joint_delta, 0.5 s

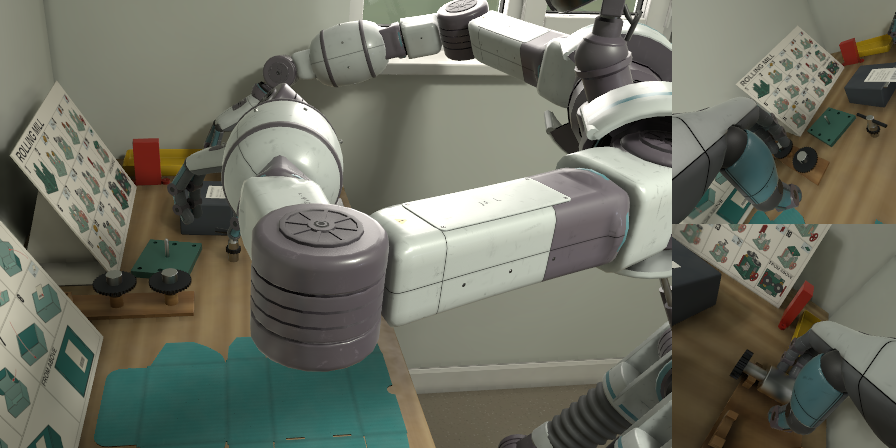R joints 116 61 -112 70 111 -36 -20, 850 -526 39, 0 1 -100, 94 34 0, 53, tips 21 21 153, 34 94 155, 9 95 154. L joints 118 50 -93 126 49 -69 70, 679 78 202, 13 -3 -99, -96 25 -13, 61, tips 22 -17 153, 33 -99 155, 9 -99 154. Torso joints 463. Base. Camera 295 1070 758, 16 -87 -47, -98 -21 5

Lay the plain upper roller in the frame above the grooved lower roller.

R499500502500498500500490t500505500i500494500m500495500 L500500500500500500500499t500500500i500500500m500500500 B500500500
